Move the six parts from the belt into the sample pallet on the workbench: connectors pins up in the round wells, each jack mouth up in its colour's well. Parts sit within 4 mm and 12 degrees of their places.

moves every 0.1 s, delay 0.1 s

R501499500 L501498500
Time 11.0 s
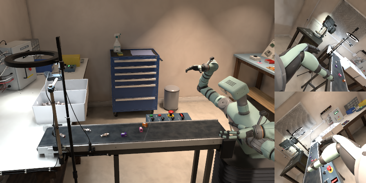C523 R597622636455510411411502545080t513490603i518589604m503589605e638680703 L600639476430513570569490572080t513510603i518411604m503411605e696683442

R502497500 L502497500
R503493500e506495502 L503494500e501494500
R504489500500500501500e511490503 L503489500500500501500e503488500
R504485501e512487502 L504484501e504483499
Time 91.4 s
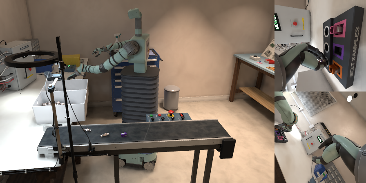C523 R383649850435574485439436453019t513517604i512562605m505537562e482626914 L335699763483578439597501475010t514474604i520452605m505450606e424649741

Lt500485495i499505498
L501500498t500483493i498507497m500510495
Lt501481493m500511495
Lt501485495i499505498m500508496
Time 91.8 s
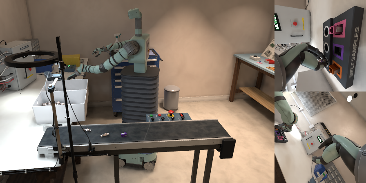C523 R383649850435574485439436453019t513517604i512562605m505537562e482626914 L335699763483578439597501475009t513473604i519452605m505450606e424649741

Lt500495499i500501500m500503499
Lt500501500i501499500m499499500
Lt500501500i501498500m499498500
Lt500501500i500497500m499498500
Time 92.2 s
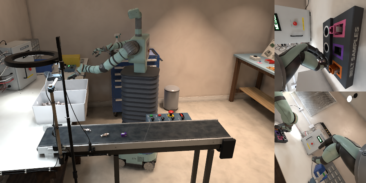C523 R383649850434574485439436453019t513517604i512562605m505537562e482626914 L335699763483578439597501475013t513476605i520452604m505449606e424649741

Lt500502500i500496501m500497500
Lt500505500i500491501m500493500
Lt500510500i501484501m501489500
Li500482501
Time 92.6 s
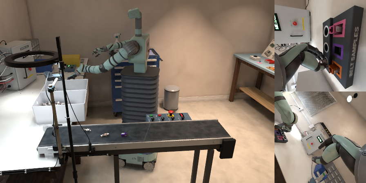C523 R383649850434574485439436453019t513517604i512562605m505537562e482626914 L335699763483578439597501475023t513480605i519446605m505442606e424649741

Li500482500m501494499
Li500487500
hold
Li501503500m500499500
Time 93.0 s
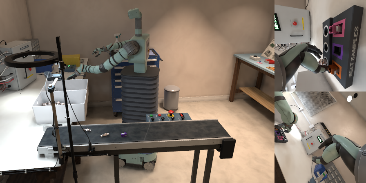C523 R382649850435574485439436453019t513517604i512562605m505537562e482626914 L335699763484578439597501475040t513485605i519429605m505436605e424649741

Li500507500
Li500507500
Li500504500
hold
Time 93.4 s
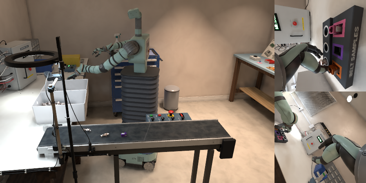C523 R383649850434574485439436453019t513517604i512562605m505537562e483626914 L335699763483578439597501475038t513486605i520434605m505436605e424649741

L501497499i500502500
L502494501
L503489503
L503483506501500501500
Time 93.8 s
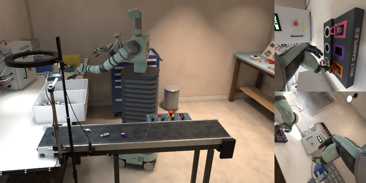C523 R382649850435574485439436453019t513517604i512562605m505537562e482626914 L335697764483578439597501475037t513486605i520436605m505436605e424650741

L504476512504502502500
L506471518507506504500
L508465522511510508500
L510460525514512511500e506511478
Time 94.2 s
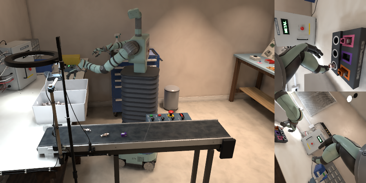C523 R382649850435574485439436453019t513517604i512562605m505537562e482626914 L337685772473582450594511467037t513486605i520436605m505436605e427654738

L513458527515514512500e502506475
L515458527515515511500e502504479
L515458527514514510500e501502487
L515458528512514509500e502502495
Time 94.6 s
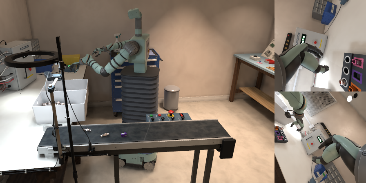C523 R383649850434574485439436453019t513517604i512562605m505537562e482626914 L342667785451584476582535454037t513486605i520436605m505436605e428656729

L514460528511513507500e501500500
L512462525510512506500e497497501
L510471518507509504500
L507481511504506502500
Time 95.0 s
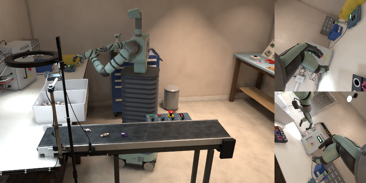C523 R383649850435574485439436453019t513517604i512562605m505537562e482626914 L346652796442581496570547447037t513486605i520436605m505436605e428656729

L503490504503503501500
L501496500
hold
hold
B500500501
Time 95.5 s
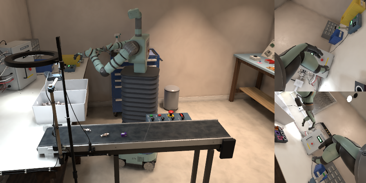C523 R383649850435574485439436453019t513517604i512562605m505537562e482626914 L347649799441581501567550446037t513486605i520436605m505436605e427655730

B502501505
B504503511
B507504517
L499500497500500500500 B509505523
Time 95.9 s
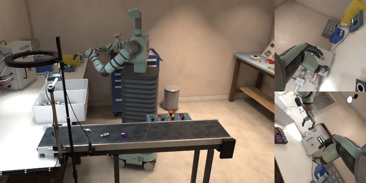C523 R379649846435574483441436451019t513517604i512562605m505537562e476626913 L345649793441581499569550448037t513486605i520436605m505436605e427655727

B511507529
B513509535
B514510540
B516512545
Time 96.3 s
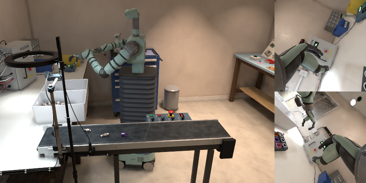C523 R367649830437574476446436445019t513517604i512562605m505537562e457626907 L339649774441581492574550455037t513486605i520436605m505436605e427655717

B518513550
B520514555
B522515560
B523516564
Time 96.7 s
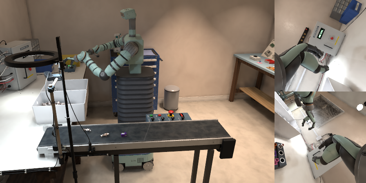C523 R354649807441574467455436438019t513517604i512562605m505537562e436626898 L334649747443581484580550466037t513486605i520436605m505436605e429655705

B524517567
B525519571
B526520574
B527520576
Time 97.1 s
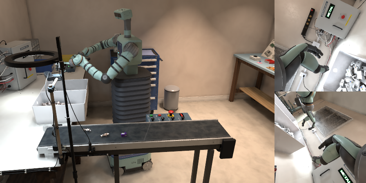C523 R340649769450574455469436430019t513517604i512562605m505537562e403626876 L334649707448581472585550484037t513486605i520436605m505436605e436655686

B528520579
B529521581
B529522582
B529522583
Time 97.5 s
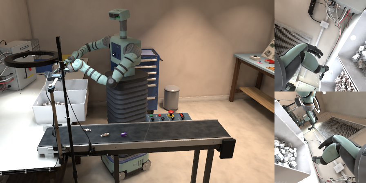C523 R335649724462574445487436424019t513517604i512562605m505537562e370626843 L344649662456581461587550505037t513486605i520436605m505436605e448655667

B530522584
B530522584
B530522583
B530522583
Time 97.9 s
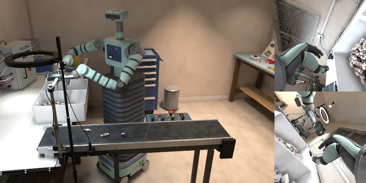C523 R342649675478574437507436423019t513517604i512562605m505537562e345626800 L367649618467581451582550527037t513486605i520436605m505436605e466655649

B529522582
B528521580
B528520579
B527520576
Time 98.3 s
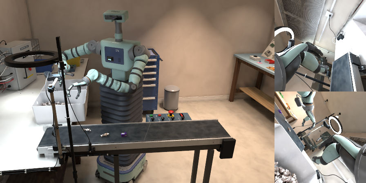C523 R361649632494574433526436427019t513517604i512562605m505537562e333626753 L399649582481581444573550547037t513486605i520436605m505436605e487655637

B526520573
L502498501 B525518570
B524517567
B522516563
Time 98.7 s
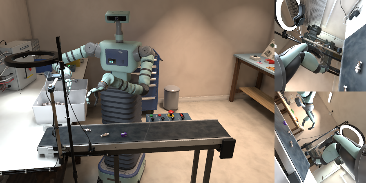C523 R386649598509574433541436435019t513517604i512562605m505537562e332626709 L434649558494581441561550562037t513486605i520436605m505436605e508655632

B521515559
B520514555
B518513550
B516511544
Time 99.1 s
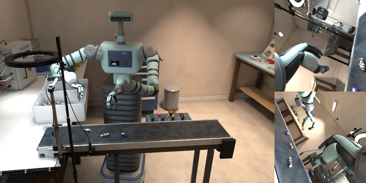C523 R411649576521574436552436443019t513517604i512562605m505537562e338626674 L465649545504581441549550572037t513486605i520436605m505436605e526655631

B514510539
B512509534
B511507528
B508505522
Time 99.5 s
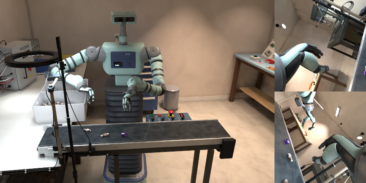C523 R431649563528574439559436450019t513517604i512562605m505537562e348626648 L489649539512581442539550577037t513486605i520436605m505436605e540655632

B506504517
B504503511
hold
hold
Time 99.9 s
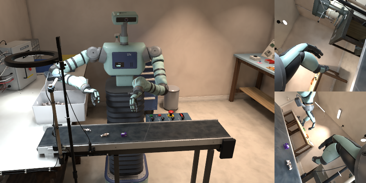C523 R437649560531574440561436452019t513517604i512562605m505537562e351626642 L496649538514581442536550579037t513486605i520436605m505436605e543655633

hold
hold
hold
hold
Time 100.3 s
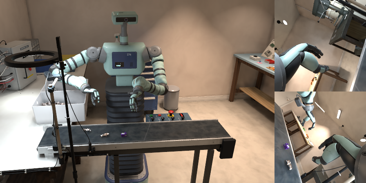C523 R436649560531574440561436452019t513517604i512562605m505537562e351626642 L495649539514581442537550579037t513486605i520436605m505436605e543655633

hold
hold
hold
R504501500504503499500
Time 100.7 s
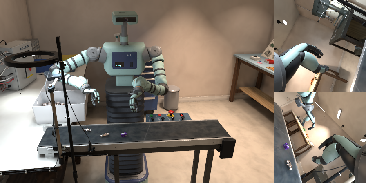C523 R437649560531574440561436452019t513517604i512562605m505537562e351626642 L495649538514581442536550579037t513486605i520436605m505436605e543655633

R509504497509506498500
R516510491517508496500
R521515485524510494500
R524519482528509493500
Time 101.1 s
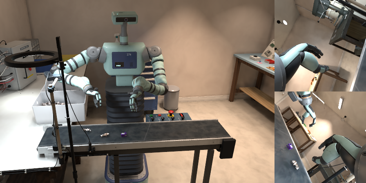C523 R441653557530583453552444435019t513517604i512562605m505537562e354627636 L495649539514581442537550579037t513486605i520436605m505436605e543655633

R525522480529506491500
R526521480529503488500
R525520481527501485500
R523520482524502484500
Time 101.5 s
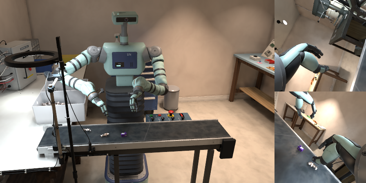C523 R453664549541590490540472413019t513517604i512562605m505537562e366623622 L495649538514581442536550579037t513486605i520436605m505436605e543655633

R521520481521503484500
R518525481518504484500
R515530482516506485500
R510528486512506489500
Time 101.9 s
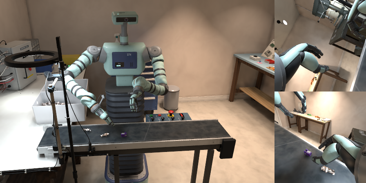C523 R463676540565575516530495405019t513517604i512562605m505537562e384630613 L495649538514581442536550579037t513486605i520436605m505436605e543655633

R505521492508505494500
R502511497
hold
hold
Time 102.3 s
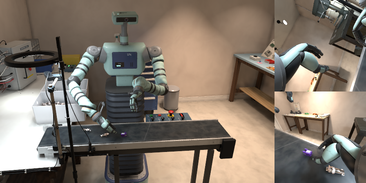C523 R465682538569570519526500403019t513517604i512562605m505537562e390635613 L495649538514581442536550579037t513486605i520436605m505436605e543655633

hold
R500499501500500500500
hold
hold
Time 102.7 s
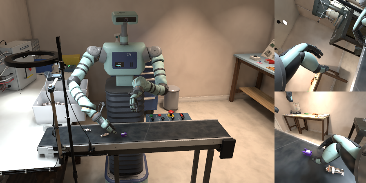C523 R465682538569570519526500403019t513517604i512562605m505537562e390635613 L495649539514581442536550579037t513486605i520436605m505436605e543655633

hold
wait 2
R501497503
hold
hold
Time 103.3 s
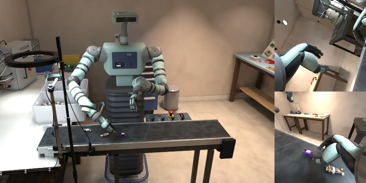C523 R465682538569570519526500403019t513517604i512562605m505537562e390635613 L495649538514581442536550579037t513486605i520436605m505436605e543655633

hold
R504500502
R508503502
R513506502
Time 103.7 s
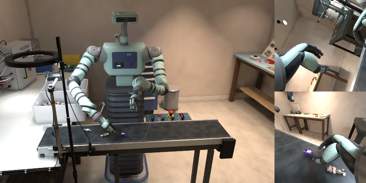C523 R466683538569570519526500403019t513517604i512562605m505537562e390635613 L495649538514581442536550579037t513486605i520436605m505436605e543655633

R517508502
R516508503
R514508503
R509507503
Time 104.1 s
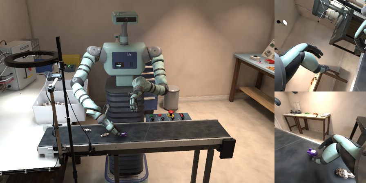C523 R473688539569570519526500403019t513517604i512562605m505537562e397638612 L495649538514581442536550579037t513486605i520436605m505436605e543655633

R505505503
R503504502
R502502502
hold
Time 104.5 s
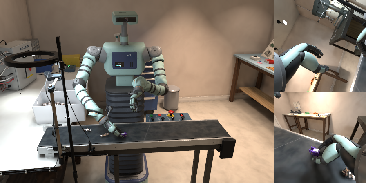C523 R475690539569570519526500403019t513517604i512562605m505537562e399640613 L495649538514581442536550579037t513486605i520436605m505436605e543655633

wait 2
Rt500504500i500495500
hold
Ri500495500
Rt500503501i500495500
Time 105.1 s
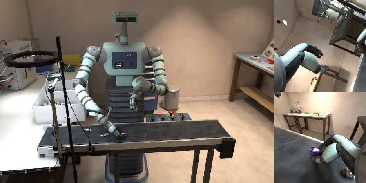C523 R475690539569570519526500403016t513519604i512559605m505537562e399640613 L495649538514581442536550579037t513486605i520436605m505436605e543655633

Rt500503501i500495500
Ri501495500
Rt500505500i501495500
Rt500506500i501495500
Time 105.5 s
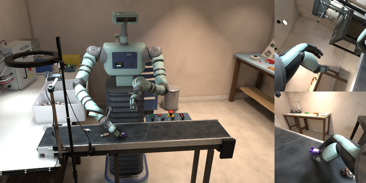C523 R475690539569570519526500403010t513523605i513553605m505537562e399640613 L495649538514581442536550579037t513486605i520436605m505436605e543655633

Rt500506500i500495500
Rt500504499i500496499
Rt500509496i501490496m500500498
Rt501515495i503485494m500500497
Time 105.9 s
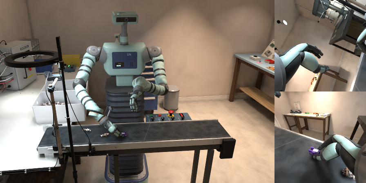C523 R475690539569570519526500403006t513525605i513551606m505537562e399640613 L495649539514581442536550579037t513486605i520436605m505436605e543655633

Rt501515495
Rt502516495m500500497
Ri502486494m500500497
hold
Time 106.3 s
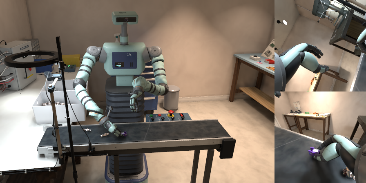C523 R475690539569570519526500403005t512526604i514550605m505537559e399640613 L495649538514581442536550579037t513486605i520436605m505436605e543655633

Rm500500497
hold
hold
Ri501486495m500500498
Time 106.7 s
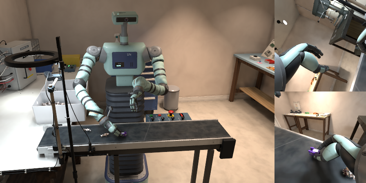C523 R475690539569570519526500403005t512526604i515550605m505537556e399640613 L495649538514581442536550579037t513486605i520436605m505436605e543655633

hold
hold
R501497502t503515495m500501498
R501495502
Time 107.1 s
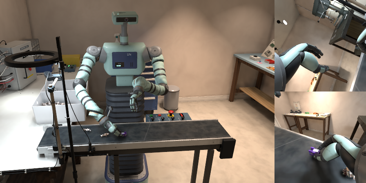C523 R475690539569570519526500403005t512526604i514550605m505537554e399640613 L495649538514581442536550579037t513486605i520436605m505436605e543655633

R500491502
R500485503500499499500
R500479509498497499500
R499475520495493499500
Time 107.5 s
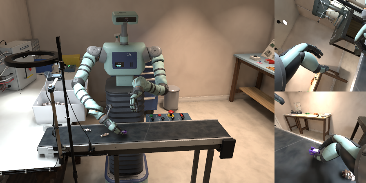C523 R475685541569569519528499404005t513526604i513550605m505538553e395637612 L495649538514581442536550579037t513486605i520436605m505436605e543655633

R498474534493488498500
R498474546491485497500e465497513
R497475554490483497500
R496476557489483497500
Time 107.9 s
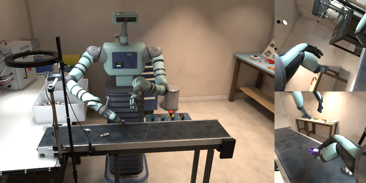C523 R474675556568570523543487411005t513526604i513550605m505538553e384635615 L495649538514581442537550579037t513486605i520436605m505436605e543655633

R495476557489483497500
R495476557490483498500
R496478557491484498500
R496478557491485498500
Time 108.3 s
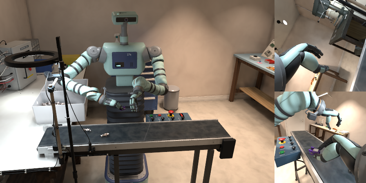C523 R471665583563573527564470429005t514526604i513550605m505538553e367634626 L495649538514581442537550579037t513486605i520436605m505436605e543655633

R495479558491485498500 L497501501499501502500
R494480558491485498500 L491505502499504506500
R494480557492486498500 L481511503498507513500
R494481555493487498500 L468518504497511520500
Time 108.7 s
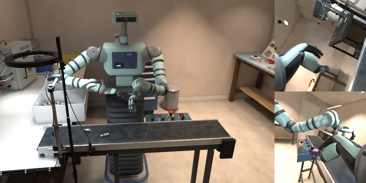C523 R468657605560575528574461446005t514526604i513550605m505538553e359632633 L492651539506581441536553576037t513486605i520436605m505436605e543656633

R495485546494489498500e487492513 L458521506498514525500e501505506
R498490532496492498500 L453522508501516527500e500501501
R500493519498495499500 L450522509507515526500e491498497
L448523510514513523500
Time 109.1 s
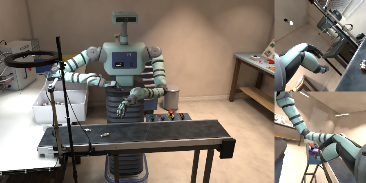C523 R466652622558576530580455460005t514526604i513550605m505538553e353628639 L471661541465575445529565570037t513486605i520436605m505436605e542658636

L449524513521511518500
R501499502500499500500 L451525516527509512500
L455525520529506509500
L460525525529503507500
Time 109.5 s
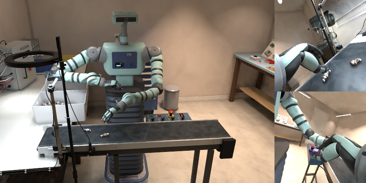C523 R466651623557576531580455461005t514526604i513550605m505538553e353628639 L448673548440577477526545585037t513486605i520436605m505436605e533654631

L469521526525501505500
L480514520518500504500
L489507512510500502500
hold
